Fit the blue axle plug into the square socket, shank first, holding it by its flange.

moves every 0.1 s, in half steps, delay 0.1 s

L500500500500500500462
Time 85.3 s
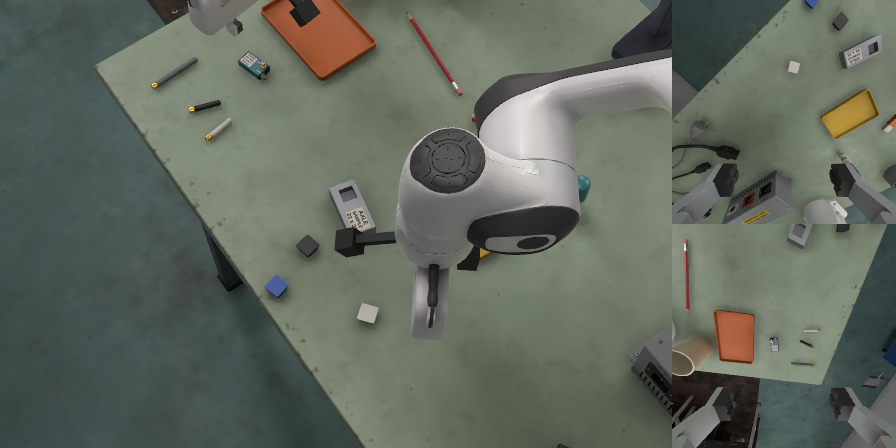C564 R460802478500600498428499431080e543701549 L512805383496600504508496600080e625710385

L493504505500496503500
L487508512499492504500
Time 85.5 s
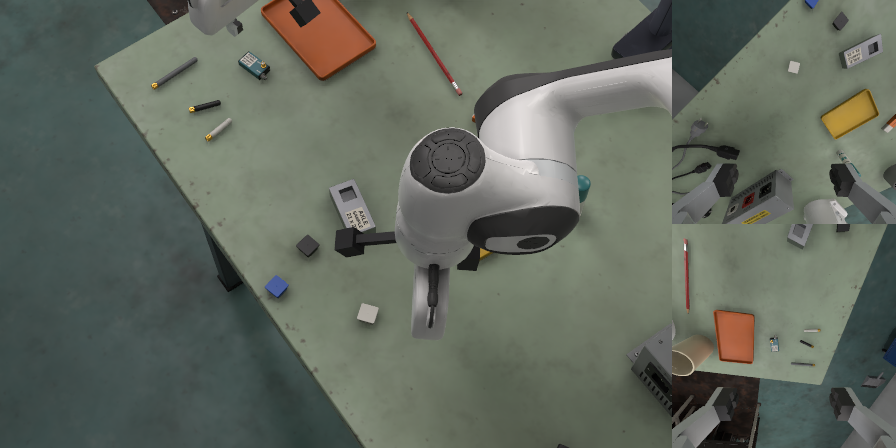C564 R460802478500600498428499431080e543701549 L512805383496600504508496600080e625710385

L475516523499486507500
L463522531499480510500
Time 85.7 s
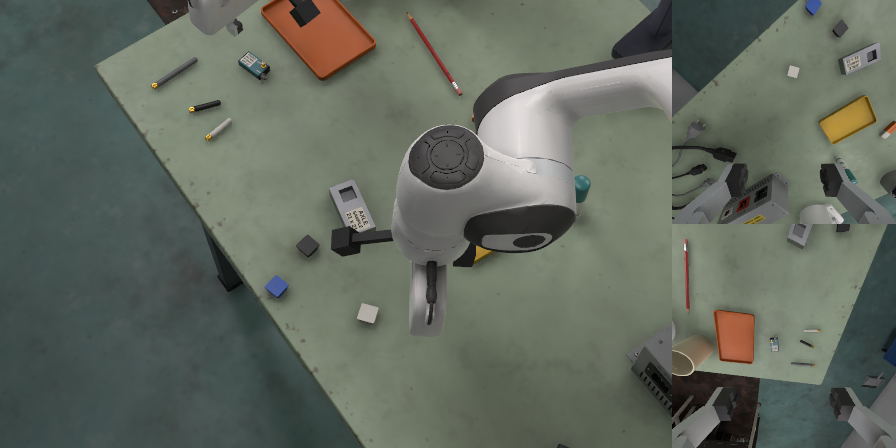C564 R460802478500600498428499431080e543701549 L510806385493600504504497600056e624710385

L455530538498476514500
L448534542497472516500
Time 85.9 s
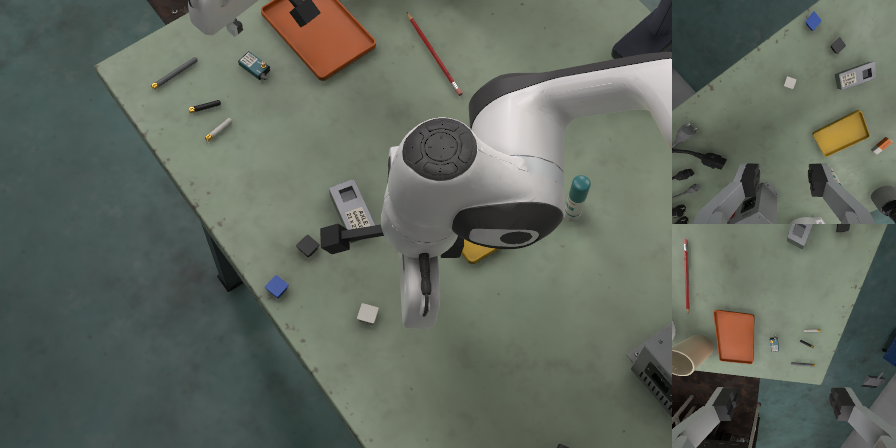C564 R460802478500600498428499431080e543701549 L505809389489599503495497600042e621712384

L444536544496470517500
L444538544494470519500
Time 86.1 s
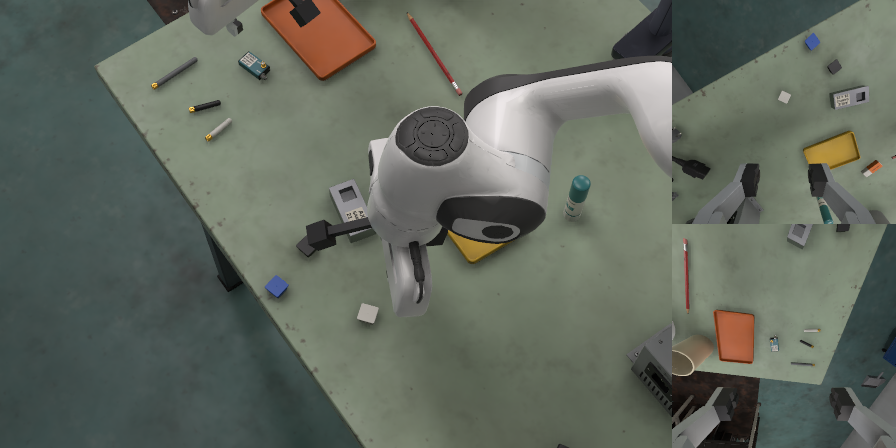C564 R460802478500600498428499431080e543701549 L499813394483599500484497599042e616714384

L445540543493472518500
L445540540493472518500
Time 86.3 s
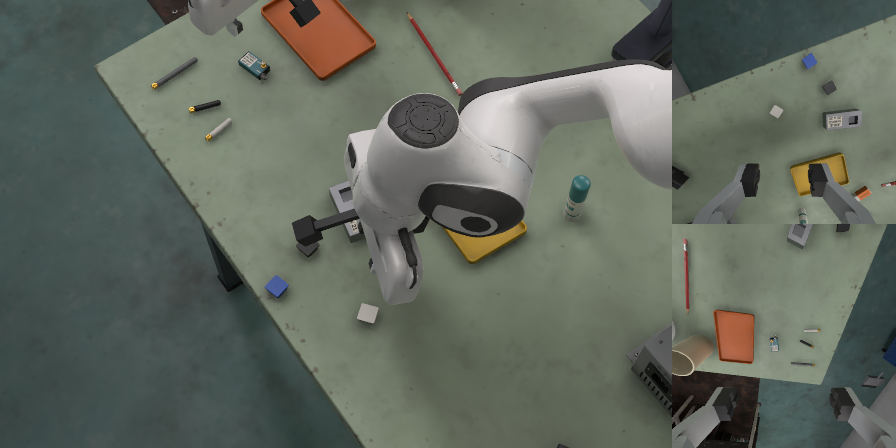C564 R460802478500600498428499431080e543701549 L493818398477597496473498596042e611716386

L446542538493470518500
L446544535491470516500
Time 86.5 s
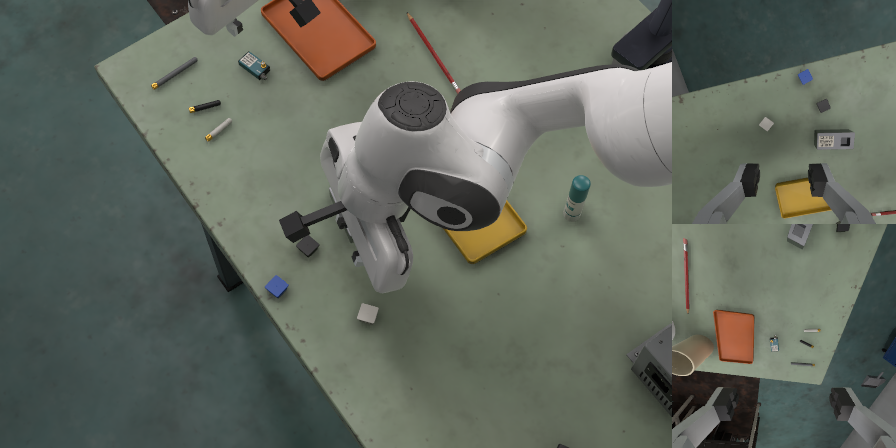C564 R460802478500600498428499431080e543701549 L487822403473596491462498593042e604720388

L446548533490472515500
L448550530489472517500
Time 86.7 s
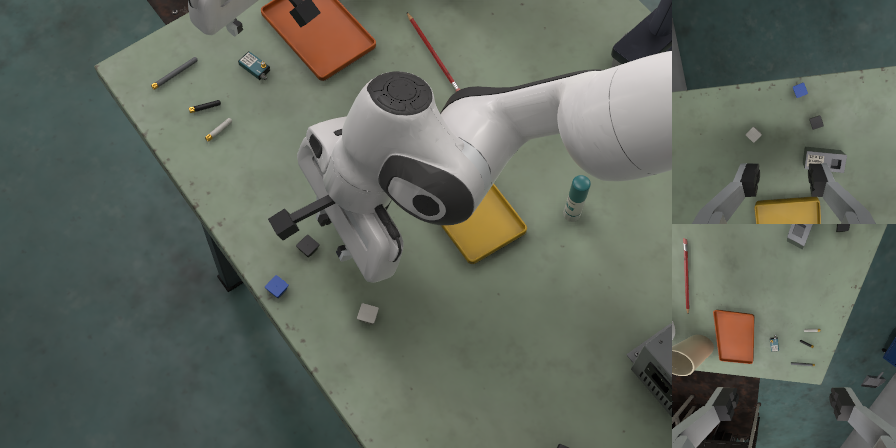C564 R460802478500600498428499431080e543701549 L481827406469594485452499588042e598723391

L451556524487470515500
L453558518487470515500
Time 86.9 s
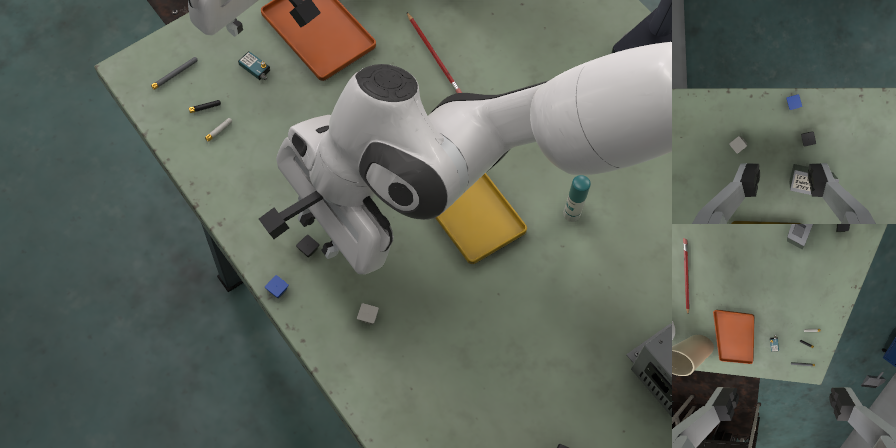C564 R460802478500600498428499431080e543701549 L476833409466591477442499582042e592728395

L461558509488474514500
L469552500488478511500
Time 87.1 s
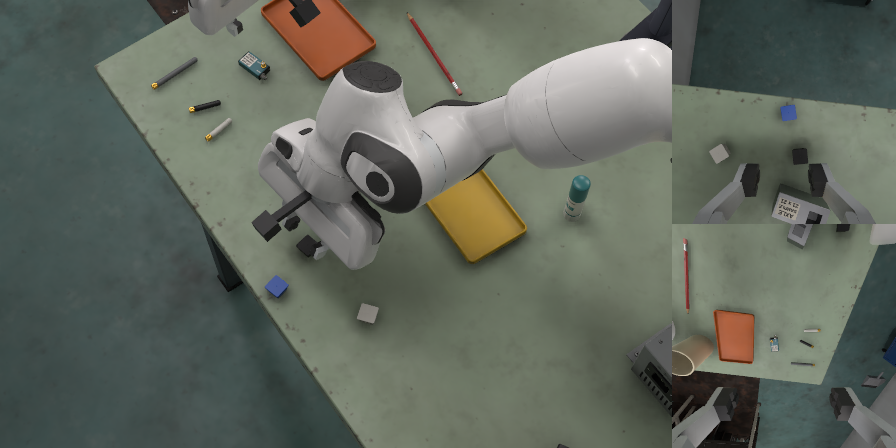C564 R460802478500600498428499431080e543701549 L471840411465589470433499574042e586734400

L480540493491482508500
L488528495492488506500
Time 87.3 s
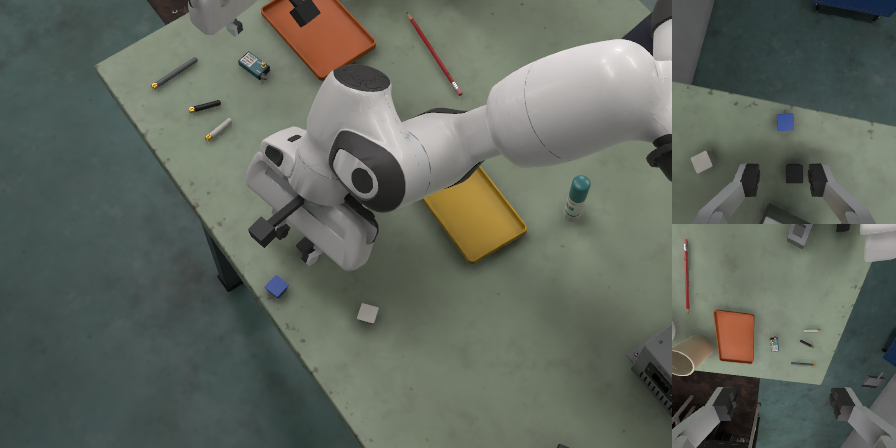C564 R460802478500600498428499431080e543701549 L468845411465587464427500569042e581739403

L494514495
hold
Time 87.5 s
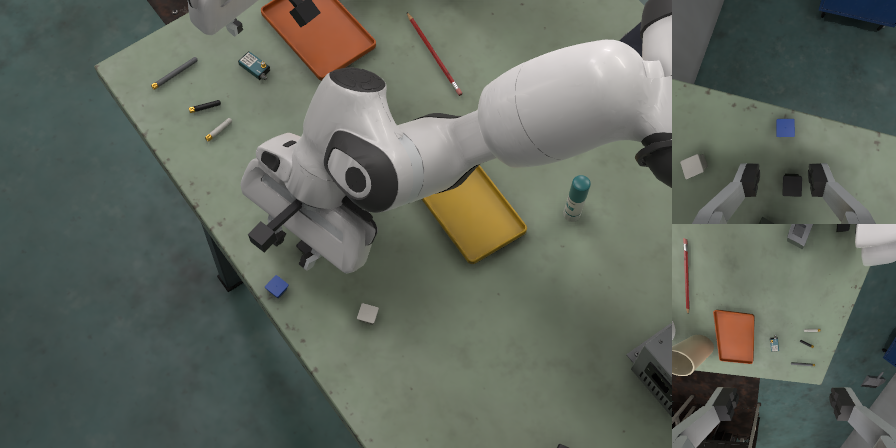C564 R460802478500600498428499431080e543701549 L467848410465585460425500566042e579742405

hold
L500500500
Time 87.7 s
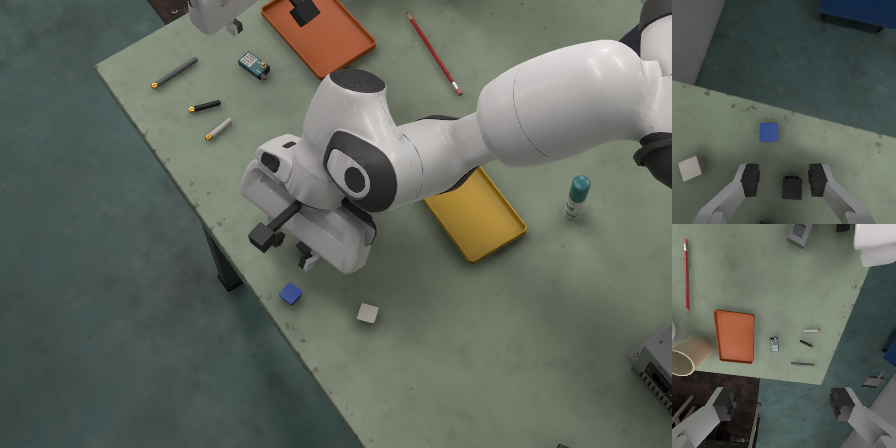C564 R460802478500600498428499431080e543701549 L467848410465585460425500566042e579742405

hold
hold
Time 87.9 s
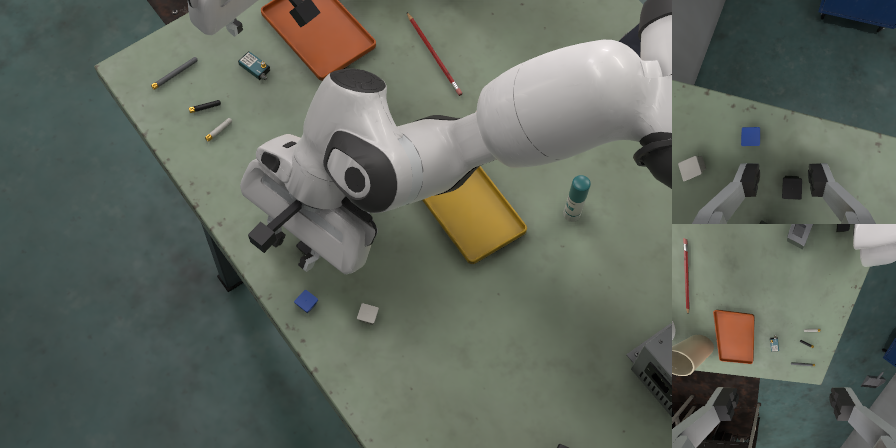C564 R460802478500600498428499431080e543701549 L467848410465585460425500566042e579742405

hold
L505500494500498500500
L510502485
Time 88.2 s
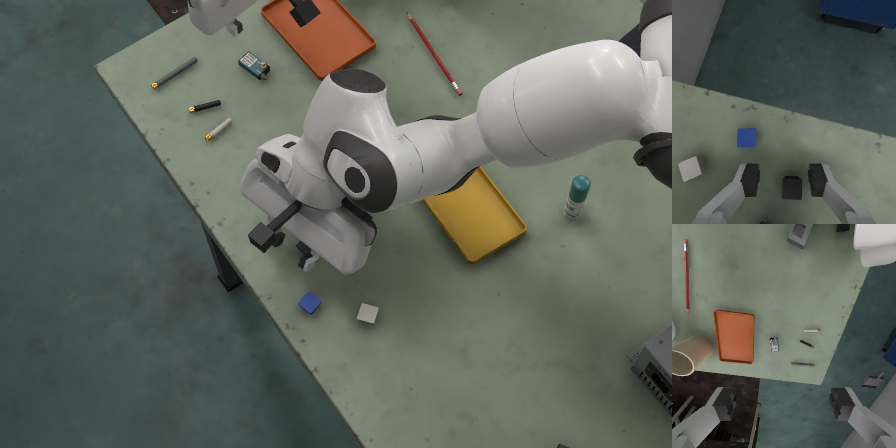C564 R460802478500600498428499431080e543701549 L467848410465585460425500566042e579742405

L515502476
L519504469500498500500
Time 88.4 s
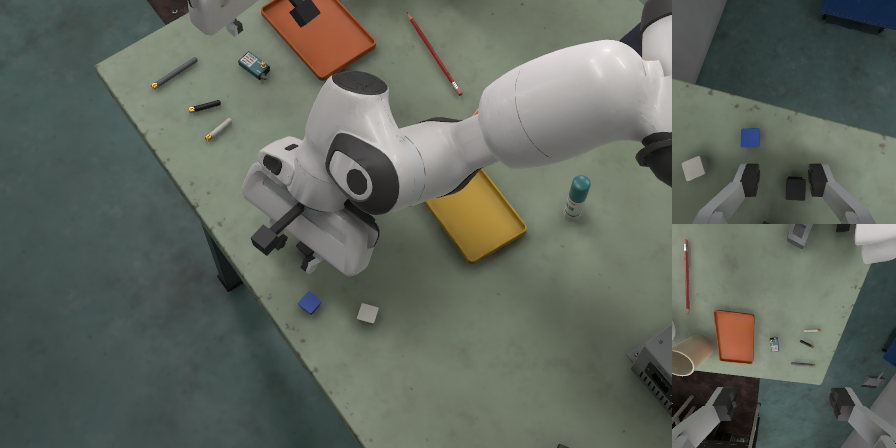C564 R460802478500600498428499431080e543701549 L468848408465585460424500565042e580741404

L523512461
L521526457500496500500
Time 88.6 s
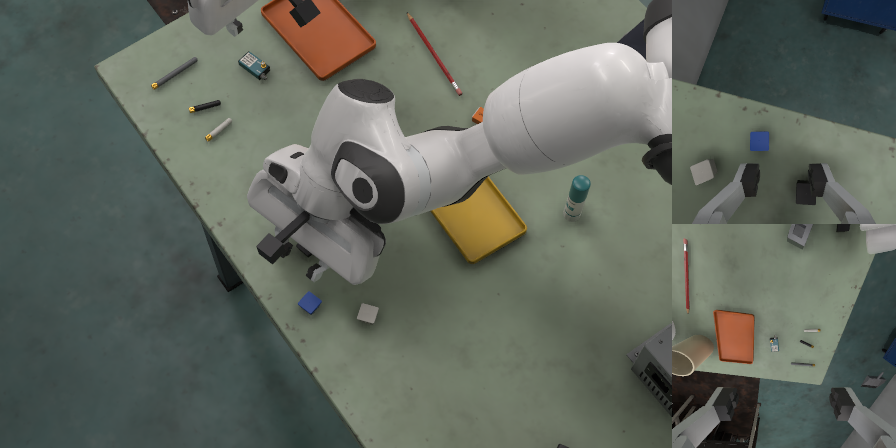C564 R460802478500600498428499431080e543701549 L470848405465585460424500565042e581740403

L513538464
L500542479
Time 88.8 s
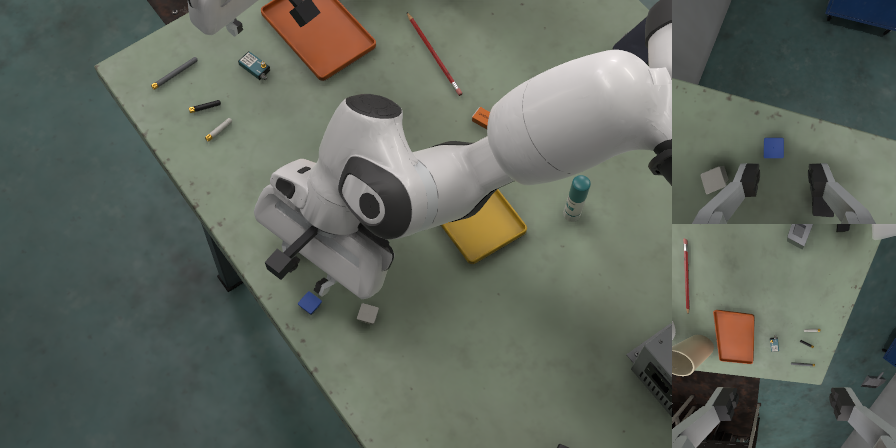C564 R460802478500600498428499431080e543701549 L472851400466585459423500564042e581740402

L496538486
L497528492
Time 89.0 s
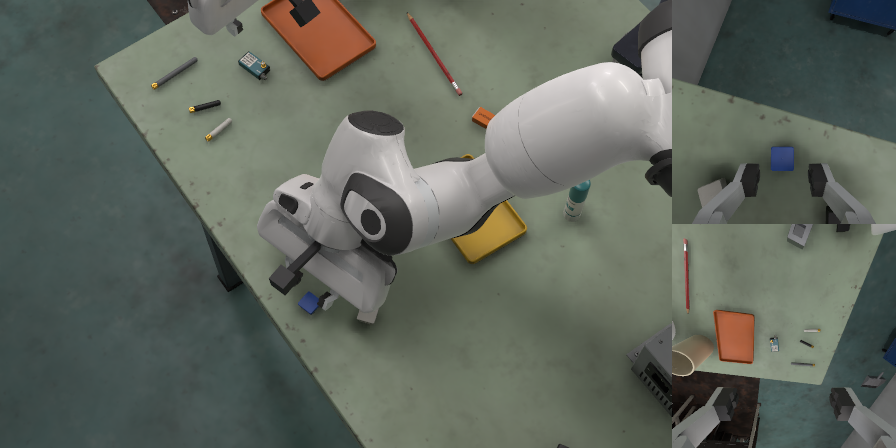C564 R460802478500600498428499431080e543701549 L472856398466585459423500564042e579743401

L497516497
L498508499
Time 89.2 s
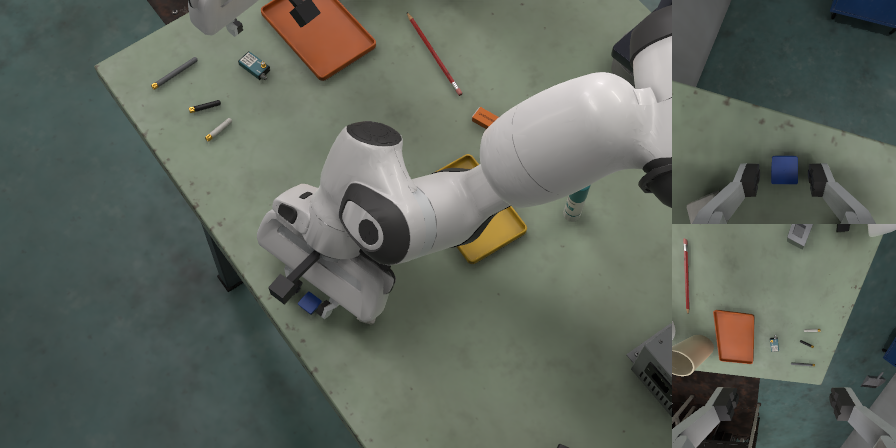C564 R460802478500600498428499431080e543701549 L472859397466585459423500564042e578746400

L498502499
hold
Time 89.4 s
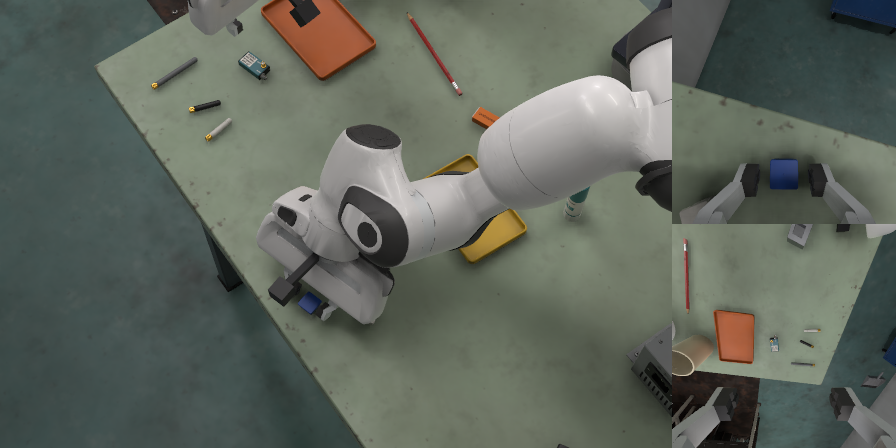C564 R460802478500600498428499431080e543701549 L472860397466585459423500564042e578746400

hold
L500500500502500501460
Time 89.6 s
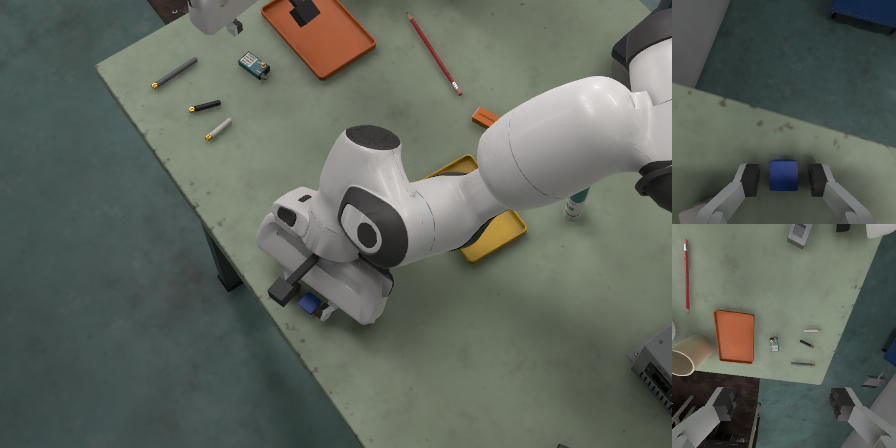C564 R460802478500600498428499431080e543701549 L472860397466585459423500564042e578747400

L500500500500500500460
L500500500500500500460
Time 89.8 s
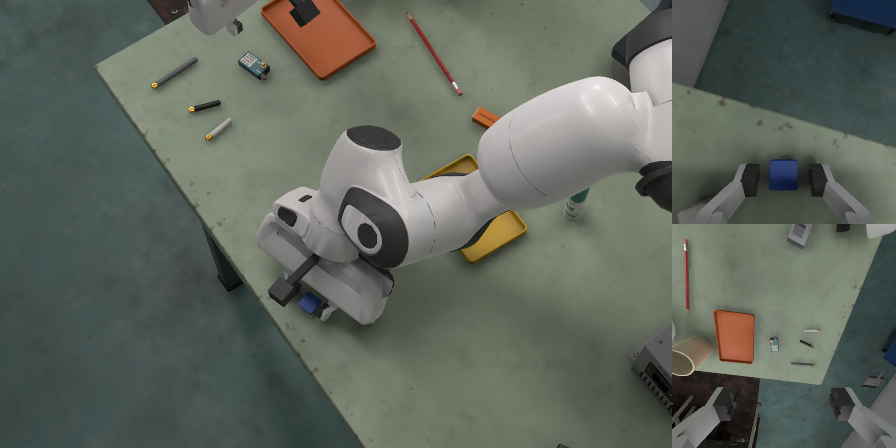C564 R460802478500600498428499431080e543701549 L472860397466585459423499564042e578747400

L499500502500500500465
hold
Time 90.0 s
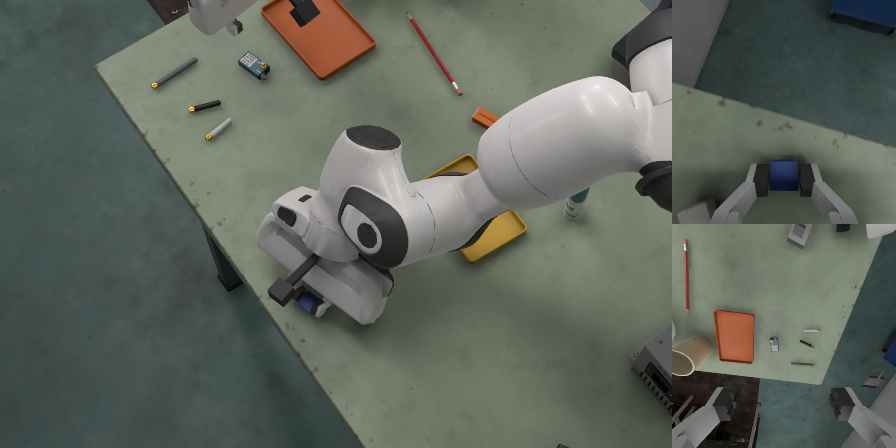C564 R460802478500600498428499431080e543701549 L472860397466585459423499564024e578747400

hold
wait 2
L502488501
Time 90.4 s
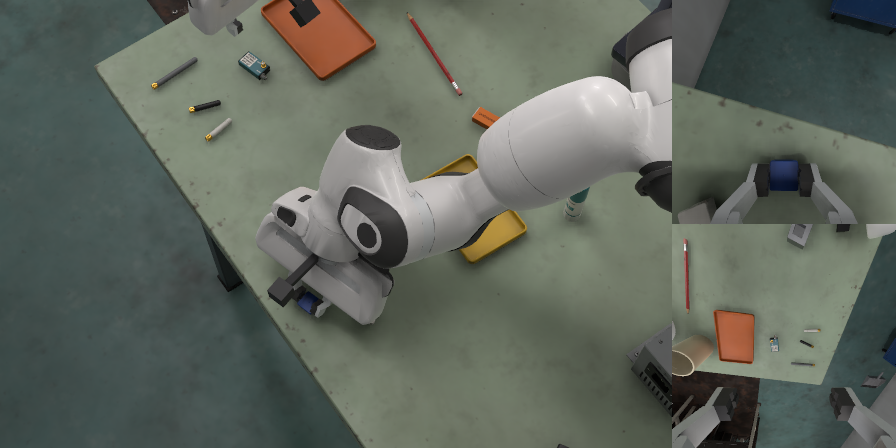C564 R460802478500600498428499431080e543701549 L472860397466585459423500564024e578747400

L502476504
L505458512500504500500
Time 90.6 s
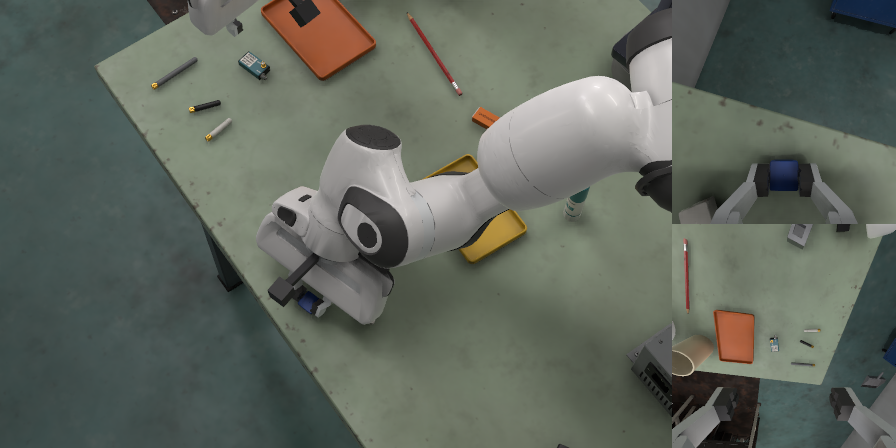C564 R460802478500600498428499431080e543701549 L472858397466584459423500564024e579745401

L512452526501510498500
L519450548500518500500
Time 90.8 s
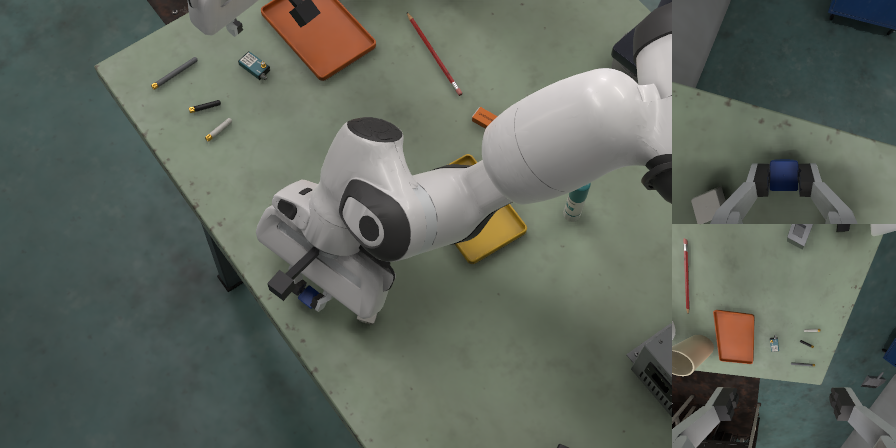C564 R460802478500600498428499431080e543701549 L473854398465584460425500566024e581740401

L528458566500522500500
L533468575500524500500
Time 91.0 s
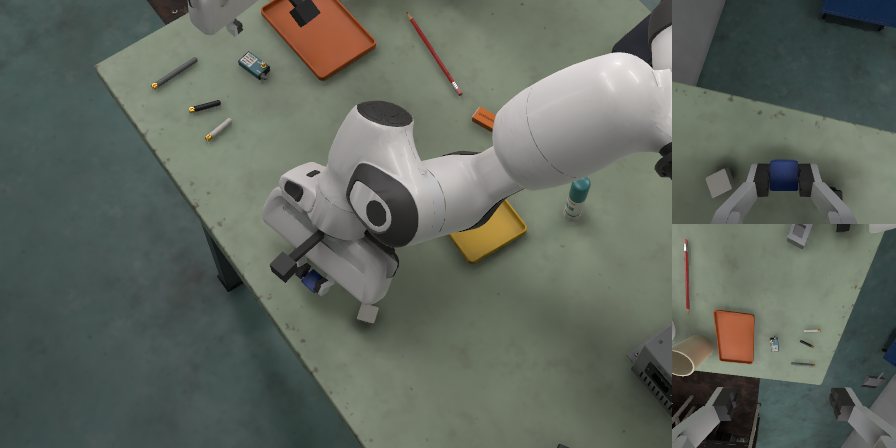C564 R460802478500600498428499431080e543701549 L474850403462585462428499570024e582738402

L533478578501526498500
L535490582501526498500
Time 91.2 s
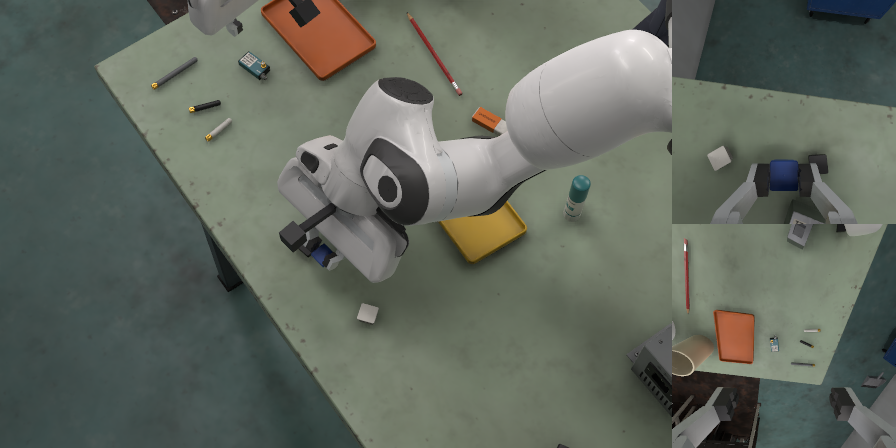C564 R460802478500600498428499431080e543701549 L478846411459584465435499576024e585733404

L535496582501526498500
L536504584501526498500
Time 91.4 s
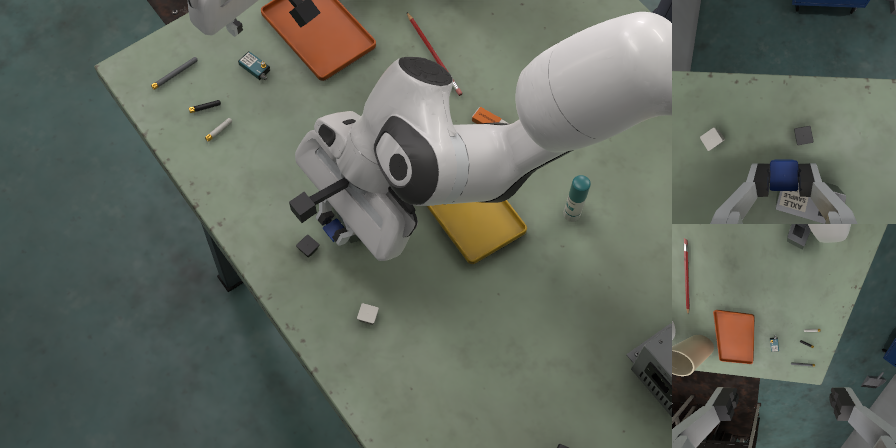C564 R460802478500600498428499431080e543701549 L482844420456584470443499582024e587730406

L535510580498524499500
L530512570500522500500
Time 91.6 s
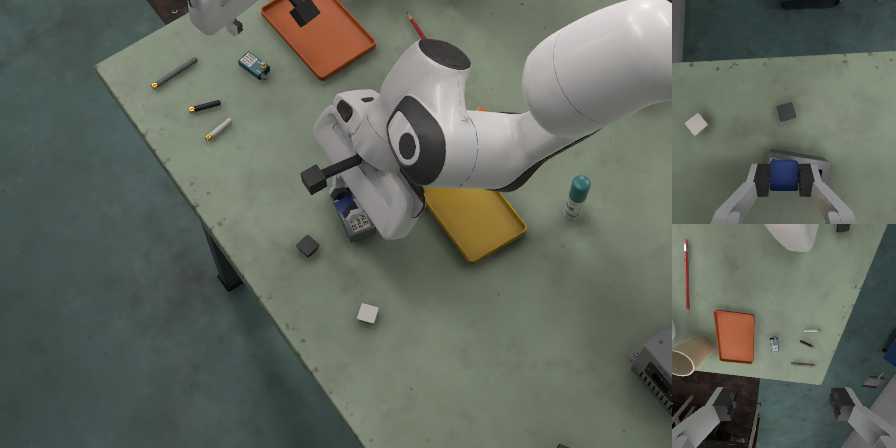C564 R460802478500600498428499431080e543701549 L486845429453585475452499587024e588728408

L523514554500518500500
L515512534501512498500
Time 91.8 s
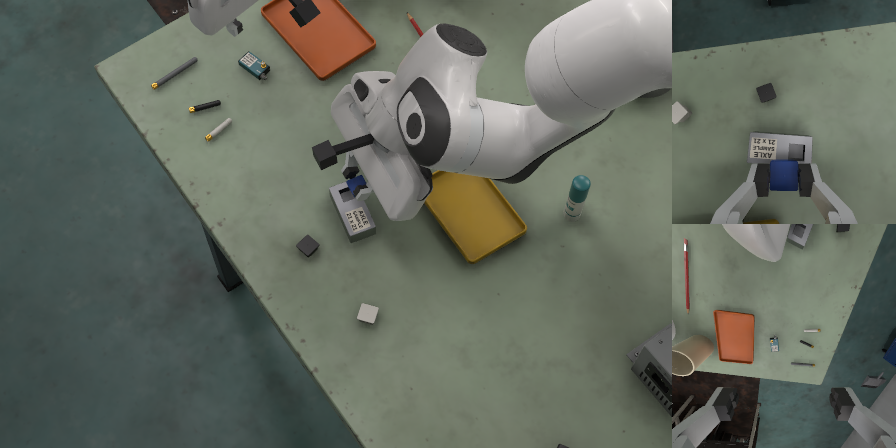C564 R460802478500600498428499431080e543701549 L489846437451584478459500591024e589728411

L510510522501506498500
L503504508
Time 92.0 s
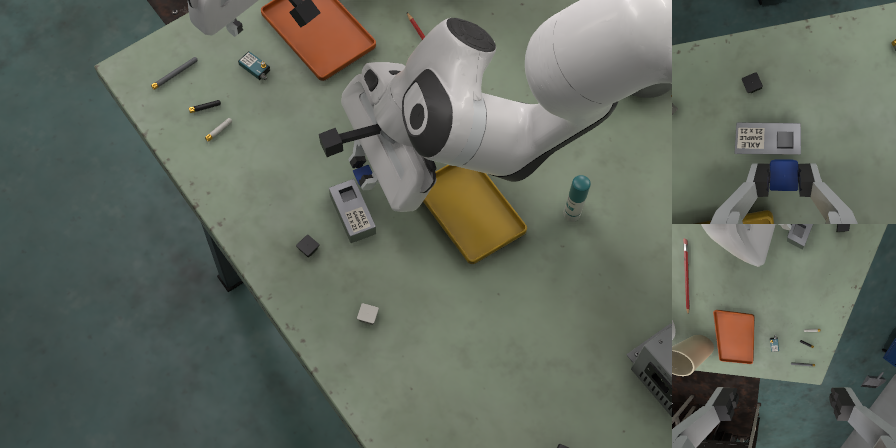C564 R460802478500600498428499431080e543701549 L491847441450585481464500593024e588728412

hold
hold
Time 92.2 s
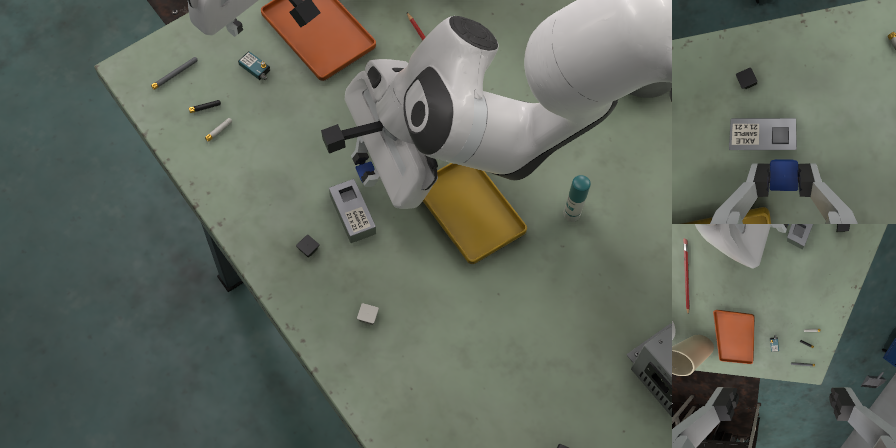C564 R460802478500600498428499431080e543701549 L492848442450585482465499594024e588728412

L497500497
L491502495
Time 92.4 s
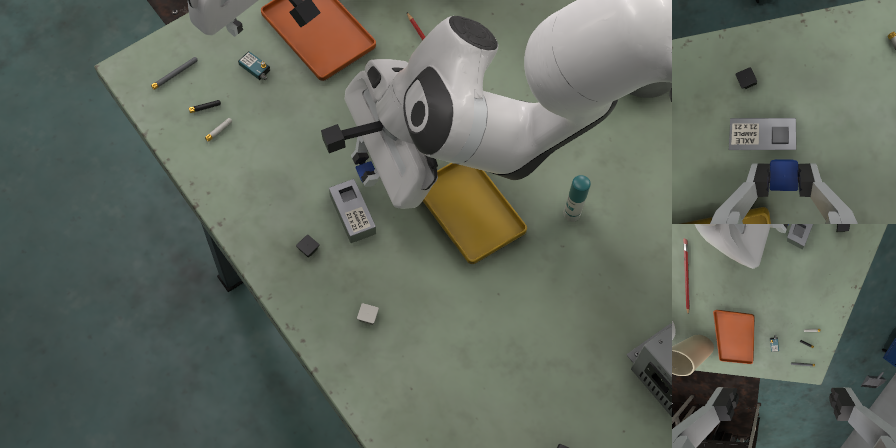C564 R460802478500600498428499431080e543701549 L492848442450585482465499594024e588728412

L487506491
L482508490
